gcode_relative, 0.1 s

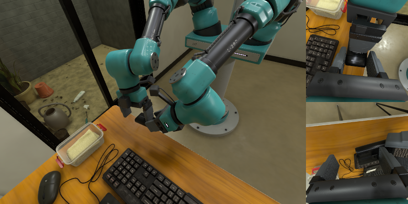R 856 -21 107, 16 25 -96, -18 96 22, 94. L 845 53 111, 24 -73 -64, -97 -14 -20, 48. Camera 1069 278 526, -50 -50 -71, -62 77 -10

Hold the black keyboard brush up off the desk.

T1 G91 G1 X0.3 Y-4.5 Z0.3
T2 G91 G1 X0.0 Y0.0 Z0.0 A0.0 B0.0 C0.0 S38.3
